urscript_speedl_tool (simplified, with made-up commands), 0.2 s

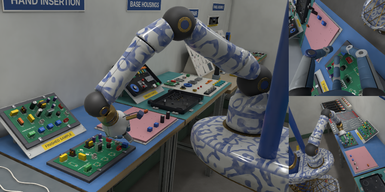R -43 458 946, 30 68 67, -28 73 -62, 24, tips 0 -20 147, 17 10 147, -18 10 147. Base. Camera 510, 2 31 95, 100 -5 0

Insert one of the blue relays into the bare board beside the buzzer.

speedl(in_tool([-0.001, 0.042, 0.038, 0.00, -0.02, -0.04]), a=5)
rq_move(211)
set_thumb([0.000, 0.000, 0.000])
set_index([0.000, 0.000, 0.000])
set_middle([0.000, 0.000, 0.000])
set_base([0.000, 0.000, 0.00])
